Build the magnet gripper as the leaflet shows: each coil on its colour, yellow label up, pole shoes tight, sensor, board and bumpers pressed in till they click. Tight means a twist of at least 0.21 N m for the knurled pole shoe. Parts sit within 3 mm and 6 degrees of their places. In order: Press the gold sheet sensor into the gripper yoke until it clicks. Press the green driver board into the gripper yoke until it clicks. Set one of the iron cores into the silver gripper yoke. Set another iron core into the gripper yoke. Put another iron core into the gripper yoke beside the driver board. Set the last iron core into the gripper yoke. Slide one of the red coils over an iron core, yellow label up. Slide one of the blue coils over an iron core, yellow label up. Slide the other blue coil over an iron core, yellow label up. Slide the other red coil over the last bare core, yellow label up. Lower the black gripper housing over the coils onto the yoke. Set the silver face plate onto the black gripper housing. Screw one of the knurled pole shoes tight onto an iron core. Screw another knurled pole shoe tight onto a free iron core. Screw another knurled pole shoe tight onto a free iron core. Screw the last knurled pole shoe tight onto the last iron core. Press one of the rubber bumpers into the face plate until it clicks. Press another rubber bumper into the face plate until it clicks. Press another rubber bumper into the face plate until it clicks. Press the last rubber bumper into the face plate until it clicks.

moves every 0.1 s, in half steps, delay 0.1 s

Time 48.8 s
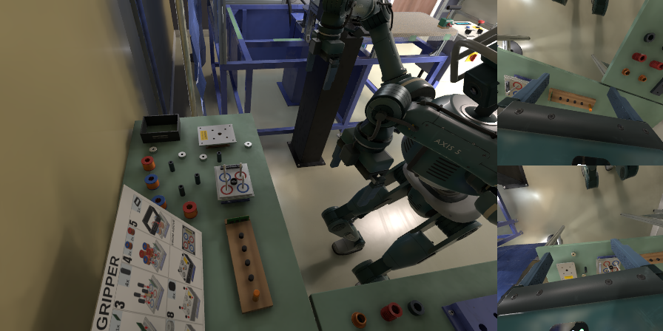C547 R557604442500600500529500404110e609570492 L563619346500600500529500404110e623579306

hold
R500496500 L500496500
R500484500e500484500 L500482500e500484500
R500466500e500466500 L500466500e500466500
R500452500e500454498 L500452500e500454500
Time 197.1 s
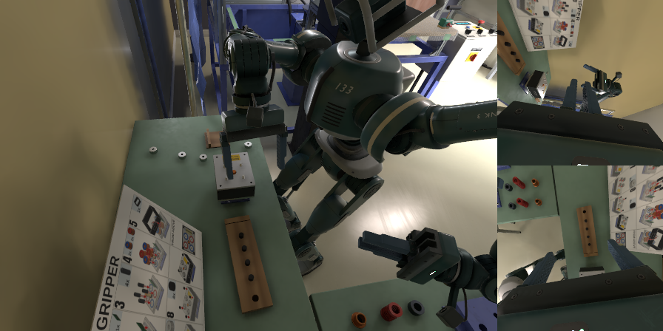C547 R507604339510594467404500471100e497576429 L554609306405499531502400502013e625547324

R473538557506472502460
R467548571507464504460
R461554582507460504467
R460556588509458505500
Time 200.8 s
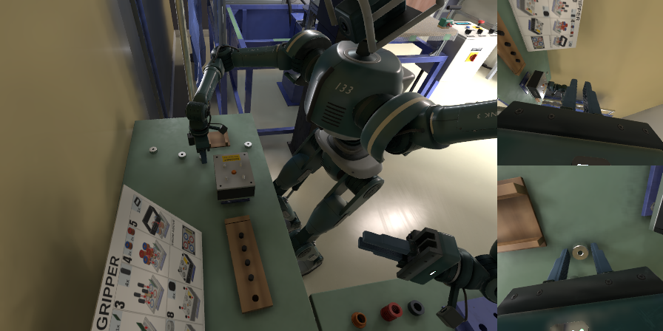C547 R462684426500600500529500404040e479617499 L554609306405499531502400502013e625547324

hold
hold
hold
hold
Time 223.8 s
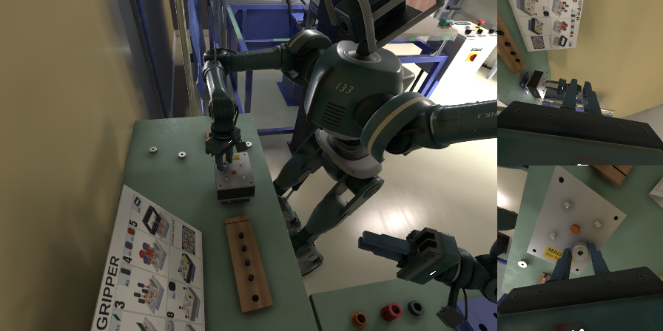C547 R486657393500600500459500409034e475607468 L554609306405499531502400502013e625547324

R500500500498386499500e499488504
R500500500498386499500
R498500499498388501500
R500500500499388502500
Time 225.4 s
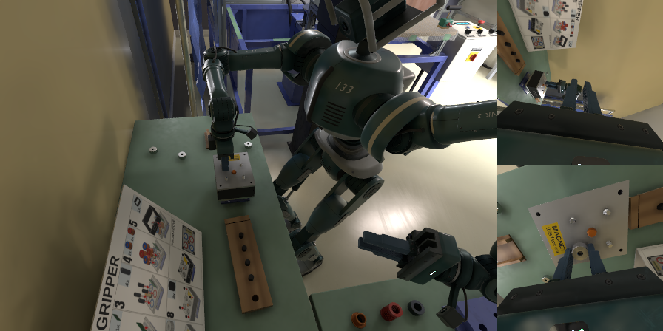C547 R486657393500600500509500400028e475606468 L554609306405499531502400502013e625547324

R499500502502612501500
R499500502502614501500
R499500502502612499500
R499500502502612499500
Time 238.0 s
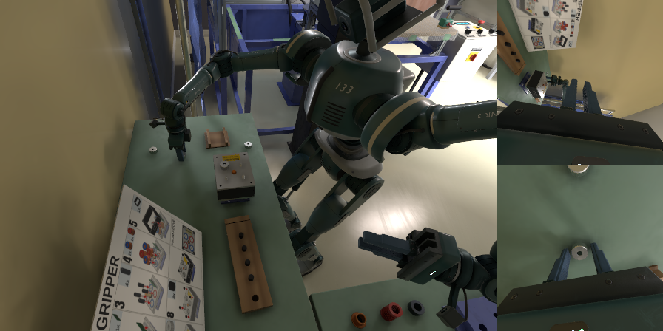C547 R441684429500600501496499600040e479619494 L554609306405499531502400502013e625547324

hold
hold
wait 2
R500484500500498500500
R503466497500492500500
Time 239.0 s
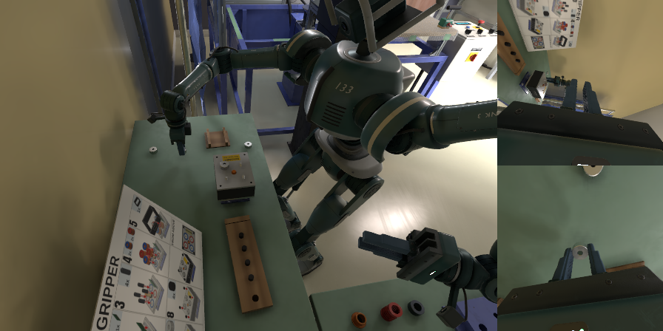C547 R443674427500600500479499598028e478615494 L554609306405499531502400502013e625547324

R548446450500440500500e491470474
R549450448499442498500
R549450448498442499500
R549450448500442500500
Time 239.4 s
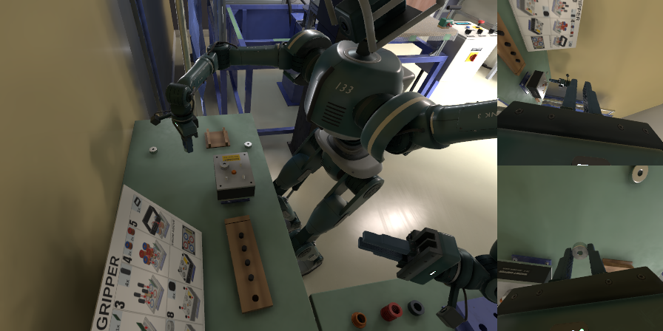C547 R452663417499600500441500581028e476610489 L554609306405499531502400502013e625547324

R551452446500444500500
R549452446500444500500
R552458444500442500500
R554464443500442500500
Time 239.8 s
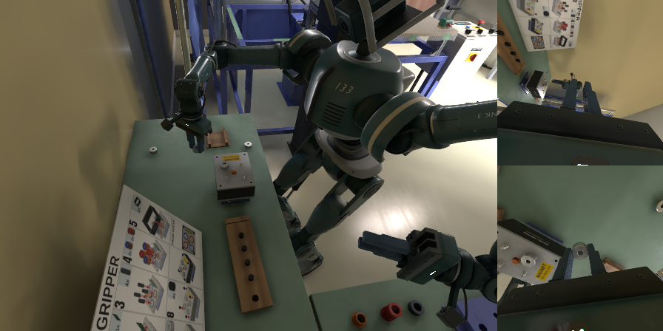C547 R463652406499600500413499550028e475605481 L554609306405499531502400502013e625547324

R557474440500442500500
R556480437498444499500
R558488436499444498500
R558496436498444499500
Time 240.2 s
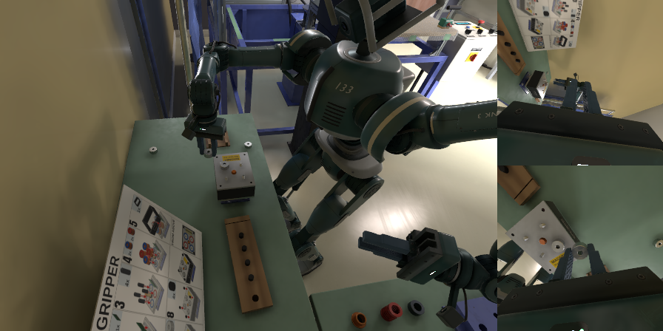C547 R474646394499600500401499510028e475602469 L554609306405499531502400502013e625547324

R557508440500450500500
R551520446500460500500
R531530465500478500500
R513532485
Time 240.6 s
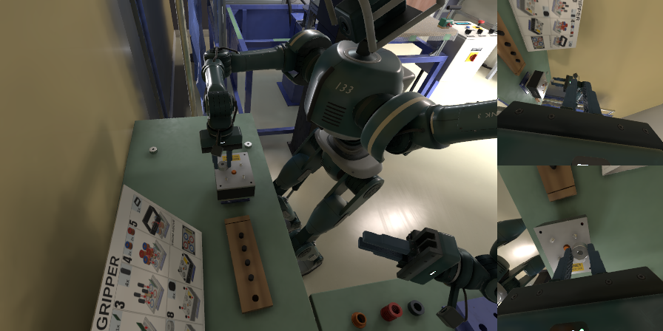C547 R486648381500600500403500475028e478603456 L554609306405499531502400502013e625547324

R502522499498498499500
hold
hold
hold
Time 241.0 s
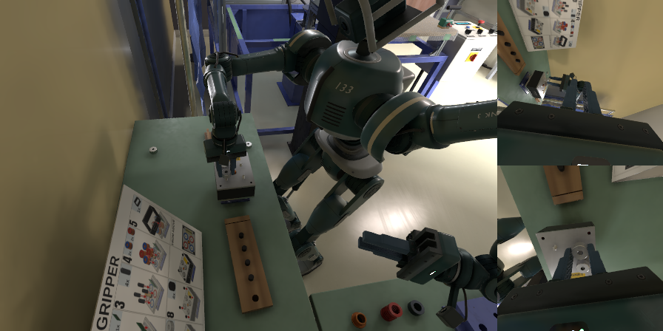C547 R488652379500600499404500471028e478605455 L554609306405499531502400502013e625547324

hold
R499502502
R499506502
R500508500500502500500
R500510500
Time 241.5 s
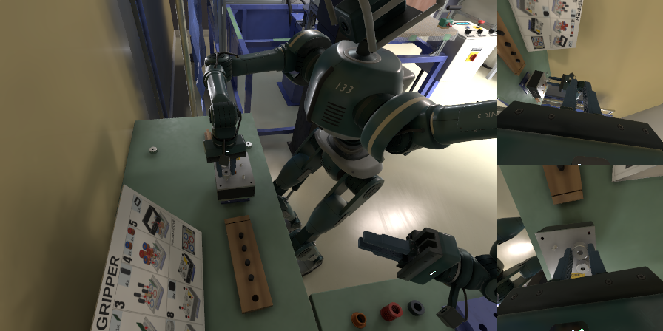C547 R488653379500600499404500471028e478605455 L554609306405499531502400502013e625547324

R500510500
R500510500
R500508500
R500508500
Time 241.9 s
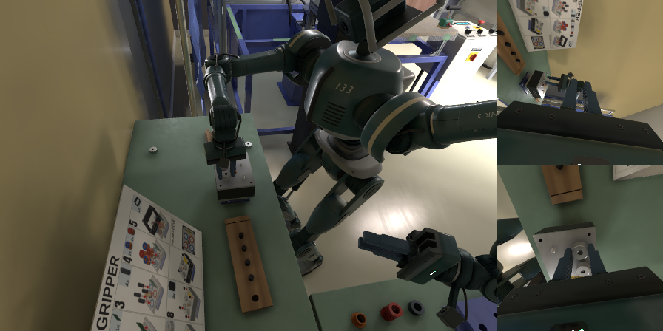C547 R488655379500600499404500471028e478606455 L554609306405499531502400502013e625547324

R500508500
R500508500
R500508500
hold
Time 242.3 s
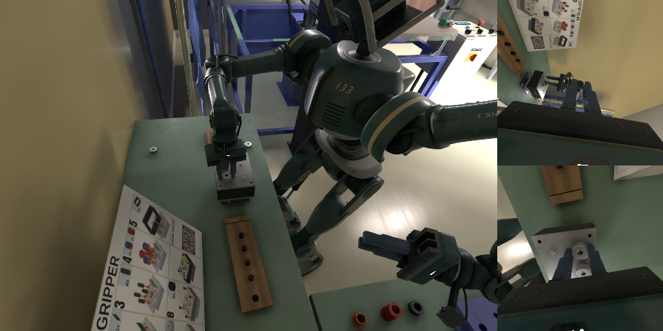C547 R488656379500600499404500471028e478607455 L554609306405499531502400502013e625547324

hold
R500500500
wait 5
R499500502502542501500
R499500502502582501500
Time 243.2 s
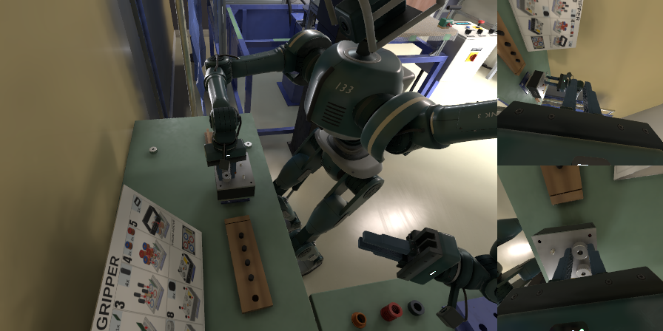C547 R488656379500600499402500481028e478607455 L554609306405499531502400502013e625547324

R499500502502602501500
R499500502502602501500
R499500502502604501500
R499500502502606499500
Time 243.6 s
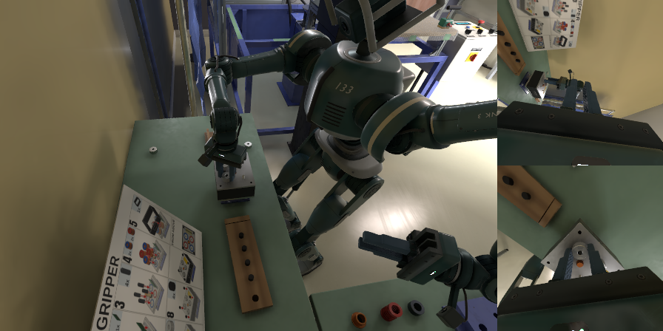C547 R488656379499600500415500552028e478608455 L554609306405499531502400502013e625547324

R499500502502604499500
R498500501502604501500
R498500501502604501500
R498500501502606501500
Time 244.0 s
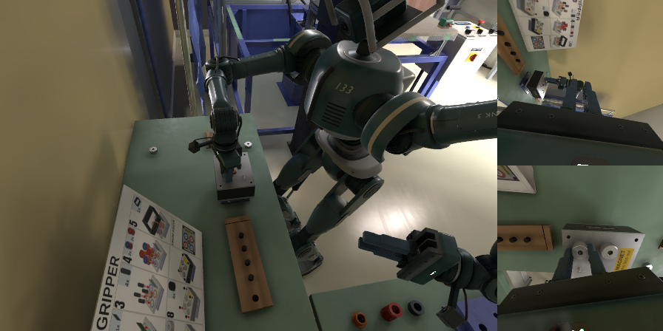C547 R488656379500600500473500596028e478609455 L554609306405499531502400502013e625547324

R499500502502604499500
R499500502502604499500
R499500502502604499500
R499502502504604501500
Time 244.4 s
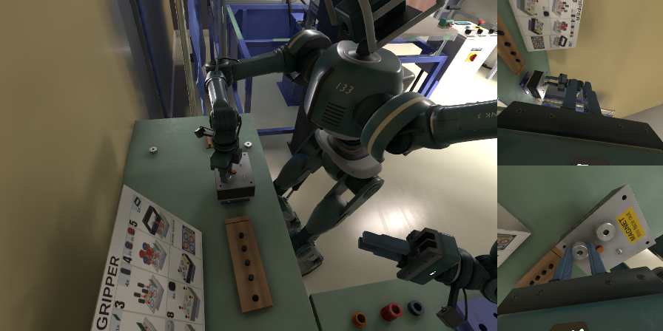C547 R488656379500600500545500589028e478610455 L554609306405499531502400502013e625547324

R499502502504604499500e503514497
R499502502502598499500
R499502502502564499500
hold
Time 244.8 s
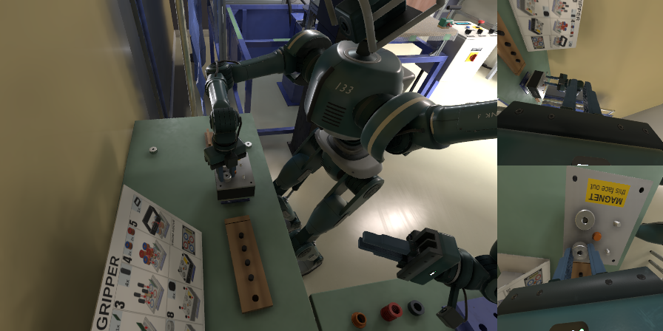C547 R488656379500600500588500547028e479612454 L554609306405499531502400502013e625547324

R499500502501504498500
hold
R499502502500492500510
R499502502500454500506
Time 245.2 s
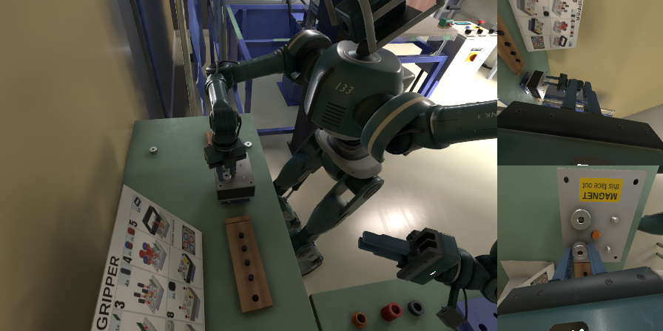C547 R488656379500600500590500543028e479612454 L554609306405499531502400502013e625547324

R499500502500412500500
R500498500500388500500
R501498498500384500500
R501500498498384499500
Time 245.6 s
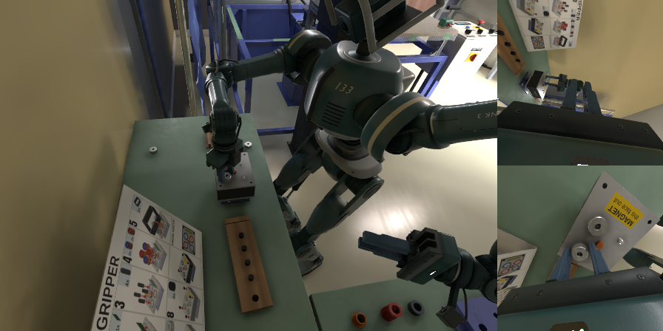C547 R488657380500600501548499588034e479611454 L554609306405499531502400502013e625547324

R500500500498386499500
R499500502498386499500
R500500500498384501500
R501500498498384501500
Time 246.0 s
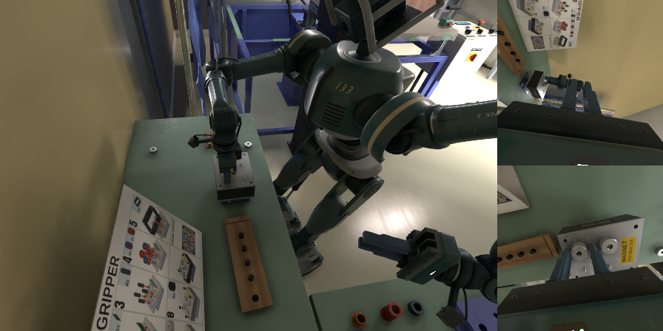C547 R488657380500600500459500591034e478609455 L554609306405499531502400502013e625547324

R500500500499384502500
R500500500500384500500
R500500500500384500500
R500500500498384499500
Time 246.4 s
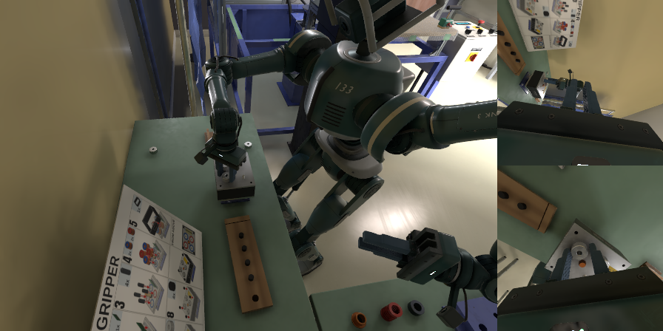C547 R488657380499600500409499541034e478608455 L554609306405499531502400502013e625547324

R500500500498384499500
R500500500498386499500
R501500498498384499500
R500500500498384501500
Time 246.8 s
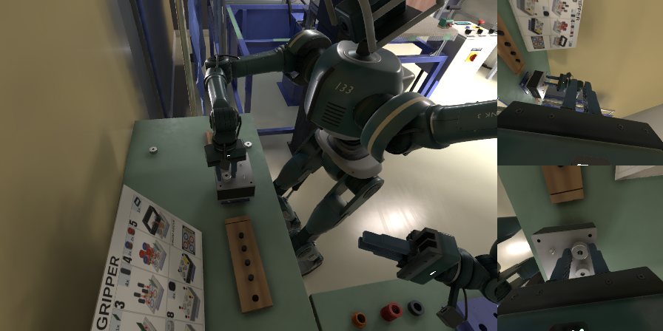C547 R488657380500600500408500461034e478607455 L554609306405499531502400502013e625547324

R500500500498384501500
R500498500500384500500
R500498500500384500500
R500500500498386499500
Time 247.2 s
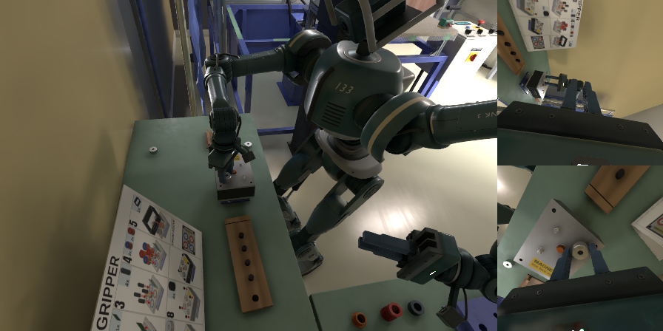C547 R488657379500600500468500405034e478606455 L554609306405499531502400502013e625547324

R500502500498386499500
R500500500498384501500
R500500500499400502466
R500500500500476500500
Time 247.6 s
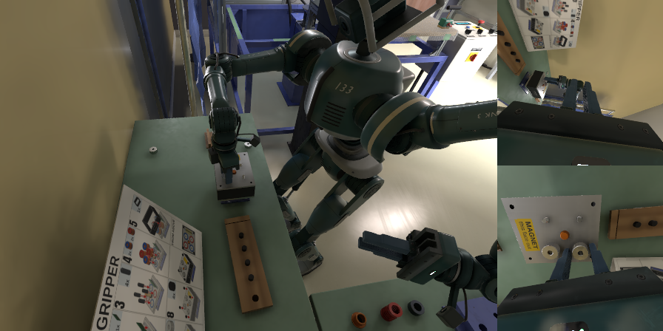C547 R488657379501600499547499412034e478606455 L554609306405499531502400502013e625547324

R500500500500560500500
R499500502502608501500
R499500502502616499500
R499500502502616499500
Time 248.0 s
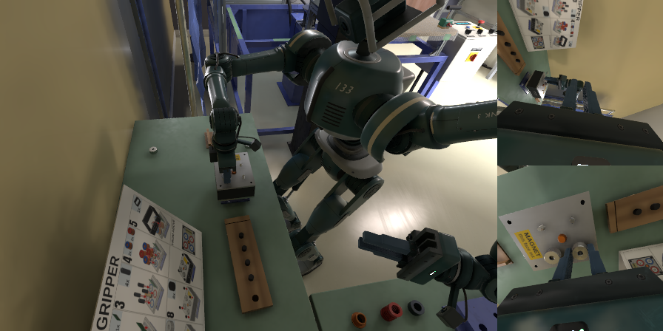C547 R488657379500600500508500400028e478606455 L554609306405499531502400502013e625547324

R499500502502616501500
R499500502502618501500
R499500502502618499500
R499500502502616499500
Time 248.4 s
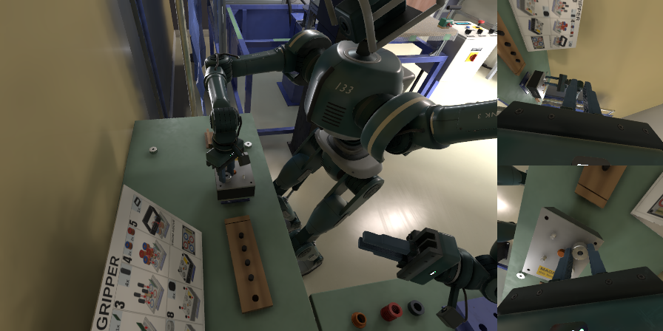C547 R488657379500600499432499427028e478606455 L554609306405499531502400502013e625547324

R499500502502616499500
R499500502502616499500
R499500502502616499500
R499502502502616499500
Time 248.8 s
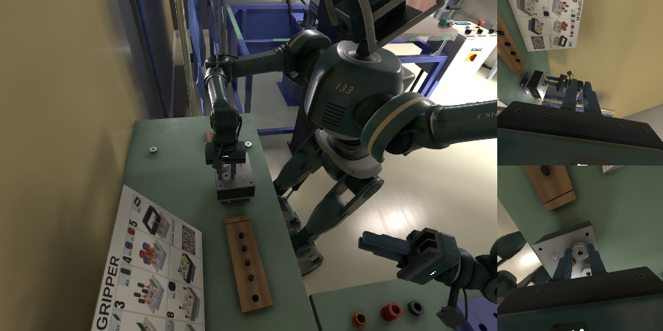C547 R488657379499600499401499511028e478607455 L554609306405499531502400502013e625547324

R499502502502618499500
R499502502502616499500
R499502502502616499500
R499502502502616501500
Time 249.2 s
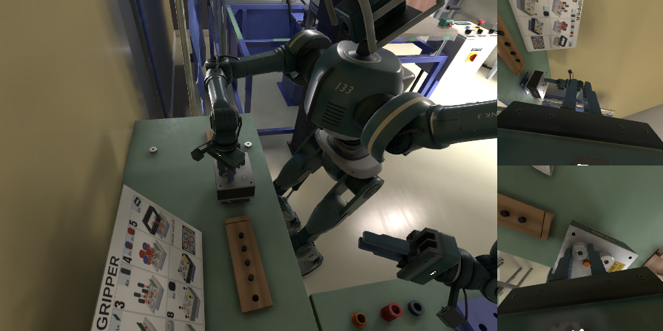C547 R488657379500600500441500581028e478608455 L554609306405499531502400502013e625547324

R499502502502618501500e502516501
R499502502502616499500
R499502502502616499500
R499502502502616499500
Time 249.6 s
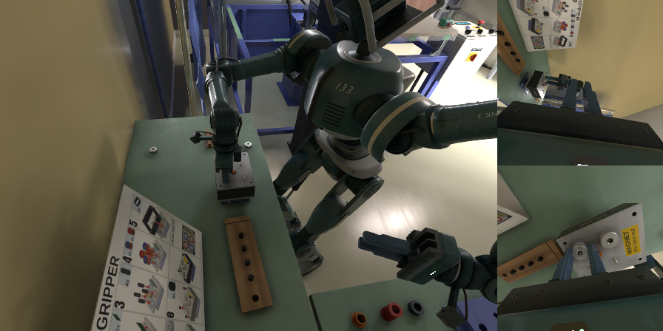C547 R488657379500600500521500598028e479611455 L554609306405499531502400502013e625547324

R499502502502616499500
R499502502502618499500
R499502502502608499500
R499502502502568499500
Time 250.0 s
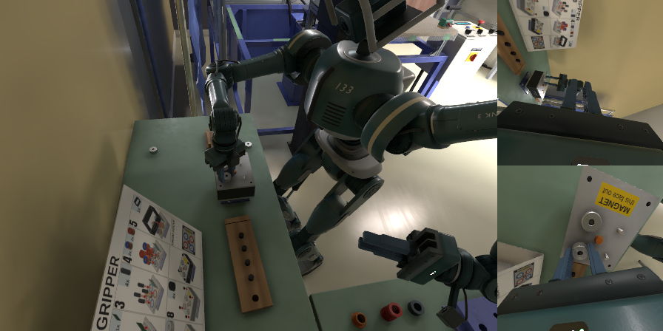C547 R488657379500600499585500553028e479612455 L554609306405499531502400502013e625547324

R499502502502528499500
hold
hold
R499502502500454500510
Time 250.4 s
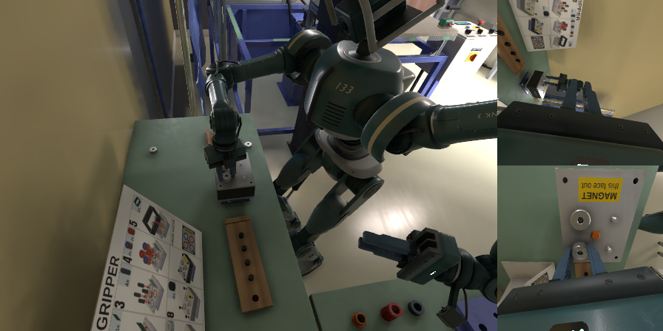C547 R488657379500600500591500541028e479612454 L554609306405499531502400502013e625547324

R499502502500408500506
R499500502500384500500
R500498500500382500500
R501498498500384500500
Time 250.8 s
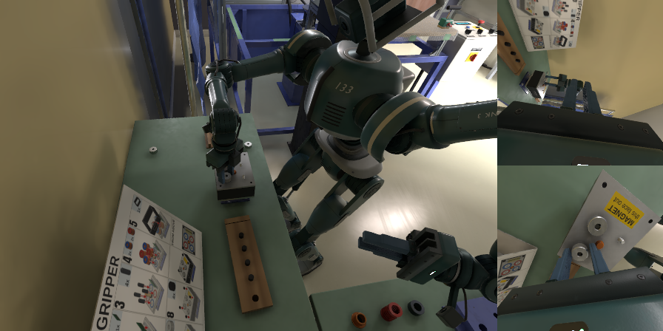C547 R488657380500600500549500587034e479611455 L554609306405499531502400502013e625547324

R501500498500384500500
R500500500498384499500
R500500500498384499500
R500500500498384501500
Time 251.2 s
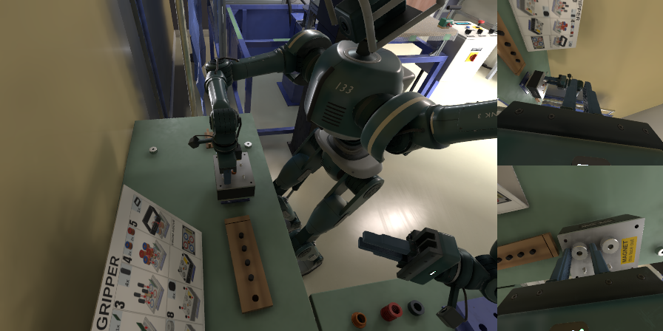C547 R488657380500600501459499591034e478609455 L554609306405499531502400502013e625547324

R500500500498384501500
R500500500498384499500
R500500500500386500500
R500500500500384500500
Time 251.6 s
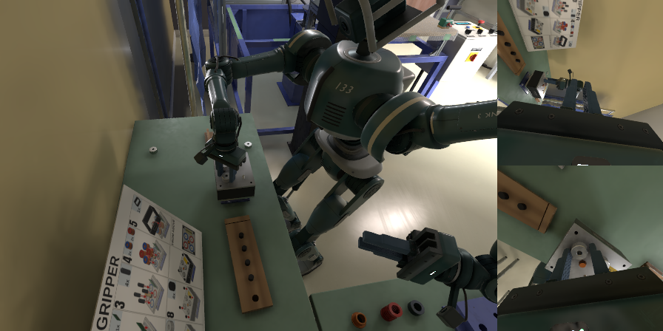C547 R488657380500600500405500532034e478608455 L554609306405499531502400502013e625547324

R500500500498382501500
R500500500498384499500
R500500500498386499500
R501500498498384499500
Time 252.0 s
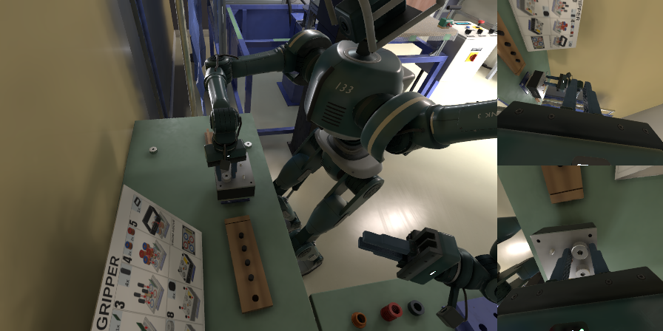C547 R488657380500600500408500460034e478607455 L554609306405499531502400502013e625547324

R500500500498384501500
R500500500499384502500
R500500500500384500500
R500500500500384500500
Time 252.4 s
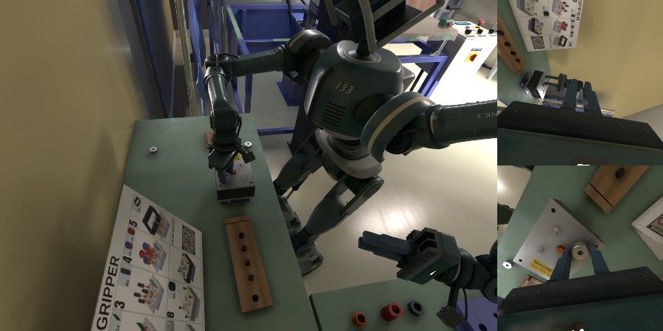C547 R488657379500600500467499406034e478606455 L554609306405499531502400502013e625547324

R500500500498384499500
R500500500498384499500
R500500500498398499466
R500500500500476500500
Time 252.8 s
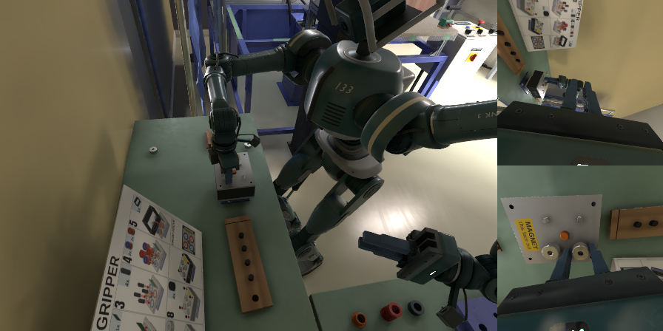C547 R488657379501600500554499416033e478606455 L554609306405499531502400502013e625547324

R500500500502562501500
R498500501502606501500
R498500501502614501500
R498500501502618501500
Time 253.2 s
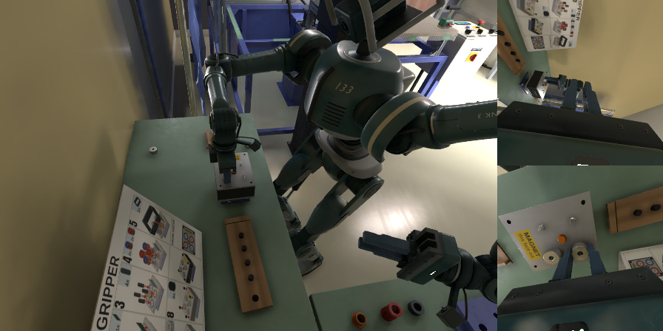C547 R488657379500600499509499400028e478606455 L554609306405499531502400502013e625547324

R498500501502618501500
R498500501502618501500
R498500501502616499500
R498500501502616499500
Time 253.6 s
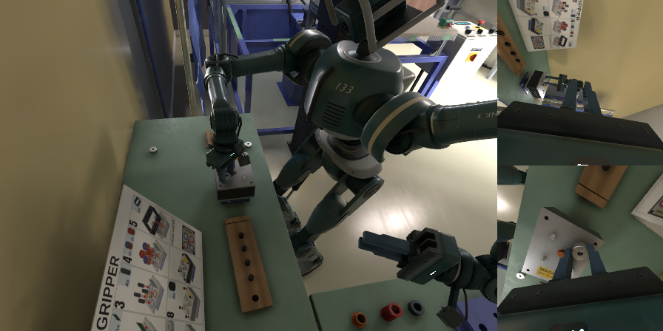C547 R488657379500600499432499426028e478606455 L554609306405499531502400502013e625547324

R499500502502616499500
R499500502502616501500
R499500502502616501500
R499500502502616499500
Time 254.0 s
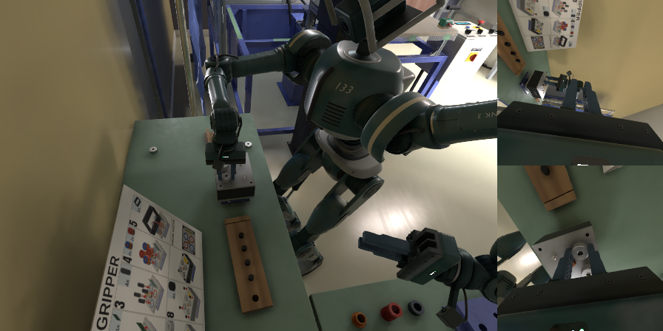C547 R488657379499600499400499501028e478607455 L554609306405499531502400502013e625547324

R499500502502616499500
R499500502502616499500
R499500502502616499500
R499500502502616499500
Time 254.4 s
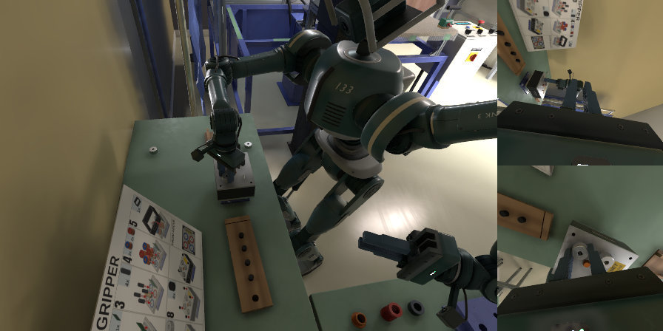C547 R488657379500600500441500580028e478608455 L554609306405499531502400502013e625547324

R499500502502618501500e502516501
R499500502502618501500
R499500502502614499500
R499500502502614499500
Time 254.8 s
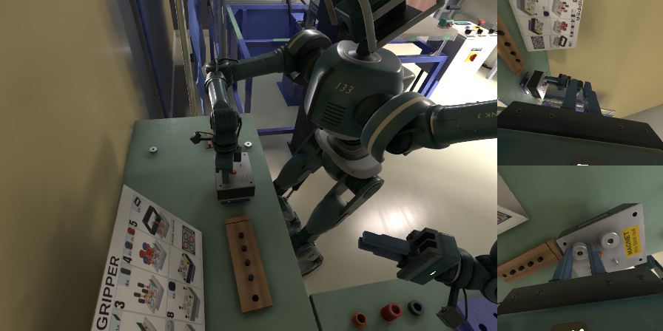C547 R488657379500600500510500600028e479610455 L554609306405499531502400502013e625547324

R499500502502616499500
R499500502502616499500
R499500502502610499500
R499500502502570499500
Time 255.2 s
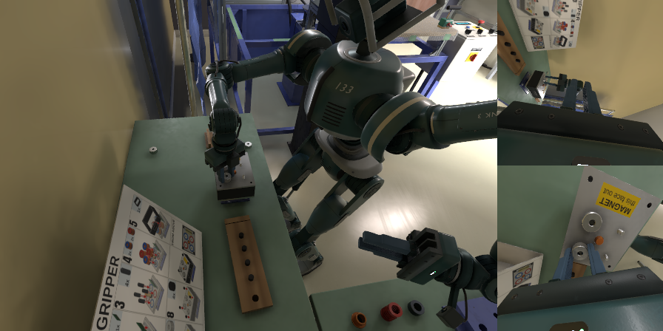C547 R488657379500600500580500561028e479612455 L554609306405499531502400502013e625547324

R499500502502528499500
hold
hold
R499500502500454500510
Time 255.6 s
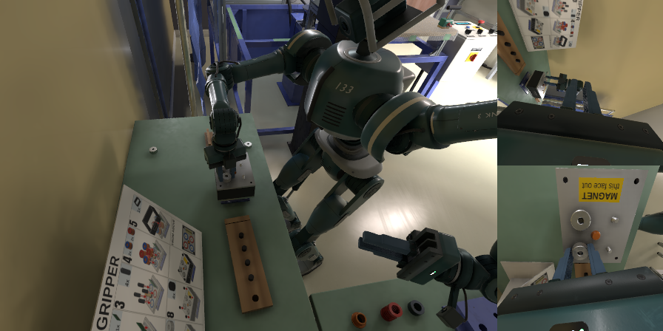C547 R488657379500600500591500542028e479613454 L554609306405499531502400502013e625547324

R499500502500408500506
R499500502500386500500
R501500498500382500500
R501500498500384500500
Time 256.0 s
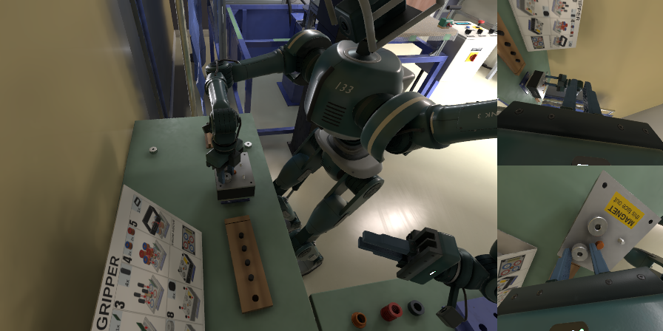C547 R488657380500600500541500591034e479611455 L554609306405499531502400502013e625547324

R500500500500382500500
R500500500498384499500
R500500500498384499500
R500500500498384501500
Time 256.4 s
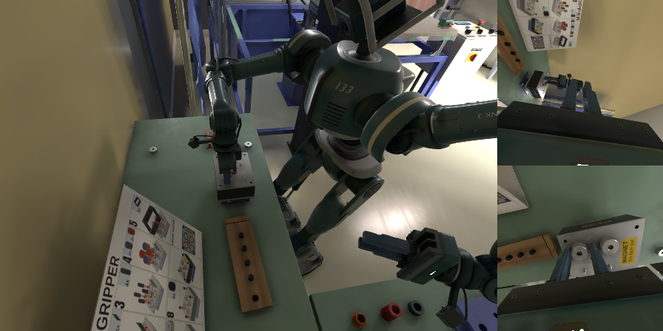C547 R488657380500600501459499591034e478609455 L554609306405499531502400502013e625547324

R500500500498384501500
R500500500498384499500
R500500500500384500500
R500500500500384500500
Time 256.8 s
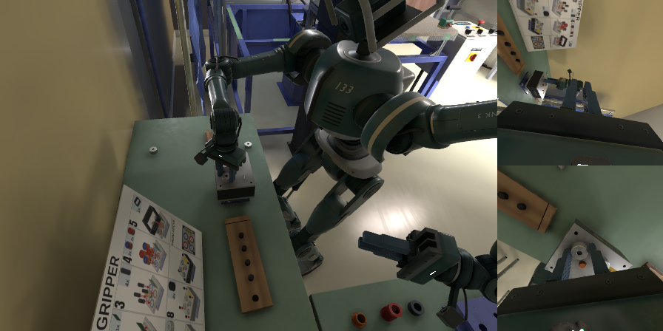C547 R488657380500600500409500541034e478608455 L554609306405499531502400502013e625547324

R501500498498386499500
R501500498498384499500
R500500500498382501500
R500500500498384501500
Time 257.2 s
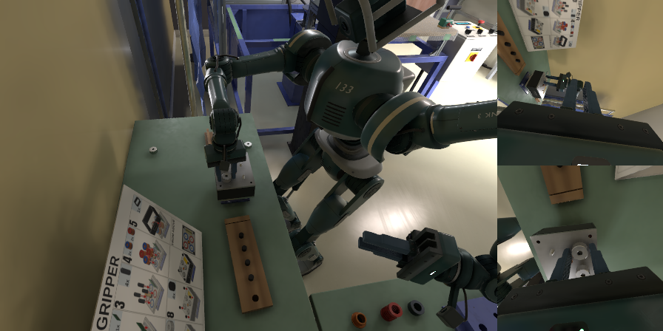C547 R488657379500600500408500461034e478607455 L554609306405499531502400502013e625547324

R499500502498384499500
R500500500500386500500
R500500500500384500500
R500498500498384499500
